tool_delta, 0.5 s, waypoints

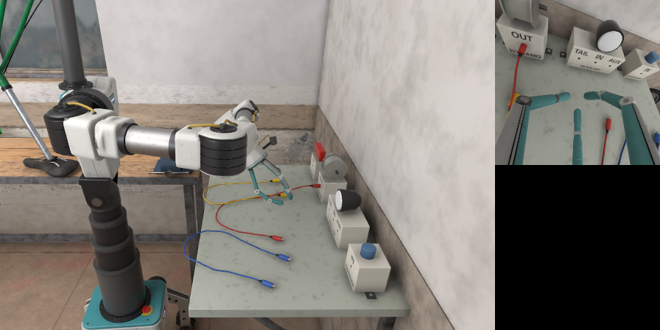R 132 618 950, 63 73 -26, -38 0 -92, 30, tips 0 -21 200, 18 10 200, -19 11 199. Base. Camera 696, 1 47 88, 100 -1 0

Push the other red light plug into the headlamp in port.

R469616498489500511501t500499500i501500500m500500500 B500500500
